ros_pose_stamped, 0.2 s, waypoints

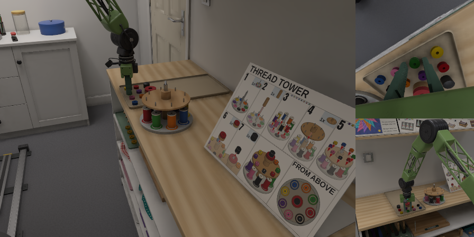R 807 209 833, 0 0 -100, 30 95 0, 36. Base. Camera 535 -995 1369, 34 81 -48, 92 -39 0
pose: {position: {x: 0.8071, y: 0.2095, z: 0.8332}, orientation: {x: -0.153, y: -0.988, z: 0.001, w: 0.000}}
gripper: {position: 0.0359}
base: {forward: 0.0000, left: 0.0000, turn_left: 0.000}

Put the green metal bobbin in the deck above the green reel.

pose: {position: {x: 0.8071, y: 0.2095, z: 0.8262}, orientation: {x: -0.153, y: -0.988, z: 0.000, w: 0.000}}
base: {forward: 0.0000, left: -0.0006, turn_left: 0.000}
